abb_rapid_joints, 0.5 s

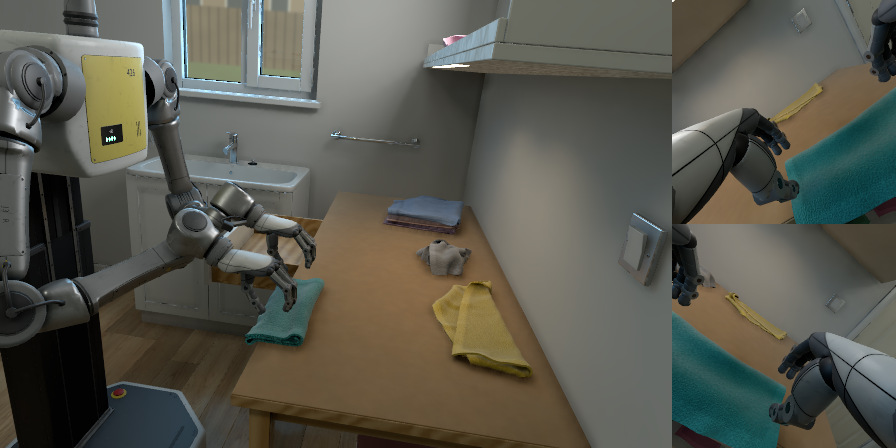R joints 10 31 -55 119 -29 -72 69, 527 -128 873, 38 0 -92, 92 0 38, 47, tips 14 20 134, 25 83 135, 6 83 135, -11 83 131. L joints 4 15 -48 115 -35 -70 56, 526 81 874, 38 0 -92, -92 -1 -38, 48, tips 13 -19 134, 25 -83 136, 6 -83 136, -12 -83 131. Torso joints 798. Base. Camera 735 -962 1363, -10 94 -33, 99 14 8
T_ROB_R: MoveAbsJ [10.2,31.1,-55.3,119.4,-29.0,-72.2,69.5], vmax, fine, tool0;
T_ROB_R: g_MoveTo 46.7;
T_ROB_R: Set_thumb [13.5,19.7,133.5];
T_ROB_R: Set_index [24.6,82.6,135.1];
T_ROB_R: Set_middle [6.4,82.5,135.1];
T_ROB_R: Set_ring [-11.4,83.2,131.4];
T_ROB_L: MoveAbsJ [3.8,15.0,-47.9,115.4,-34.6,-69.7,55.8], vmax, fine, tool0;
T_ROB_L: g_MoveTo 47.9;
T_ROB_L: Set_thumb [13.4,-18.8,133.9];
T_ROB_L: Set_index [25.2,-82.8,135.8];
T_ROB_L: Set_middle [6.3,-82.8,135.6];
T_ROB_L: Set_ring [-11.5,-83.5,131.3];
Set_torso [798.1];
Set_base [0.0,0.0,0.0];

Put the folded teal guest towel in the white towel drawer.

T_ROB_R: MoveAbsJ [-0.1,32.6,-58.2,115.5,-60.1,-61.7,85.8], vmax, fine, tool0;
T_ROB_R: g_MoveTo 47.3;
T_ROB_R: Set_thumb [13.1,19.4,133.6];
T_ROB_R: Set_index [24.5,82.8,135.1];
T_ROB_R: Set_middle [6.3,82.8,135.1];
T_ROB_R: Set_ring [-11.4,83.4,131.3];
T_ROB_L: MoveAbsJ [-6.6,18.3,-51.4,112.4,-63.9,-55.2,75.4], vmax, fine, tool0;
T_ROB_L: g_MoveTo 47.7;
T_ROB_L: Set_thumb [13.4,-18.7,133.9];
T_ROB_L: Set_middle [6.2,-82.6,134.8];
T_ROB_L: Set_ring [-11.5,-83.8,131.3];
Set_base [-0.1,0.0,0.0];
